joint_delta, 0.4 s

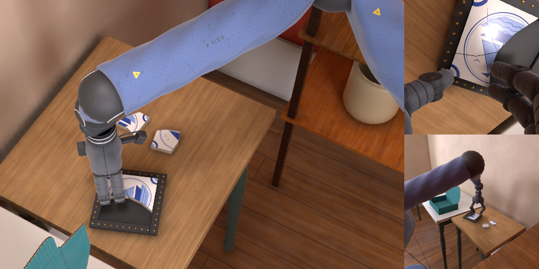R joints 116 -4 -113 89 -65 27 27, 711 240 52, -1 1 -100, -92 39 1, 44, tips 0 -34 176, 15 33 178, -15 32 178. Torso joints 507. Base. Camera 48 484 1311, 44 -32 -84, -56 -83 2

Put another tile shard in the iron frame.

R525524484518514519386494t500503499i500498500m500498499 B500500500
